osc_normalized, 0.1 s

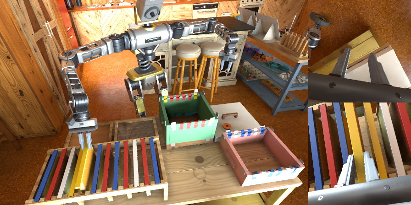R 509 -567 208, 50 -20 -84, -36 -93 0, 18. L 350 438 241, -1 1 -100, 92 39 0, 36. Base. Camera 1086 -512 821, -70 36 -62, 48 88 -4

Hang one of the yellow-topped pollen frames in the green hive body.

[0.000, 0.003, 0.144, 0.000, 0.000, 0.000, 1.00, 0.000, 0.000, 0.000, 0.000, 0.000, 0.000, 0.35, 0.000, 0.000, 0.000]
